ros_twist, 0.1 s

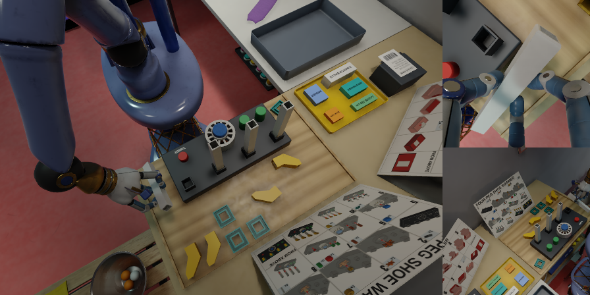R 441 -118 125, 16 37 -92, 23 -92 -33, 27, tips 0 -25 147, 17 11 145, -17 10 145. Base. Camera 660 16 726, -37 14 -92, 48 88 -6

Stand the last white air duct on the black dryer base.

twist: {linear: {x: 0.004, y: 0.025, z: 0.125}, angular: {x: 0.71, y: -0.81, z: 0.90}}
gripper: {position: 0.012}
thumb: {thumb_x: 0.000, thumb_y: 0.000, thumb_z: 0.000}
index: {index_x: 0.000, index_y: 0.000, index_z: 0.000}
middle: {middle_x: 0.000, middle_y: 0.000, middle_z: 0.000}
cmd_vel: {linear: {x: 0.000, y: 0.000}, angular: {z: 0.00}}
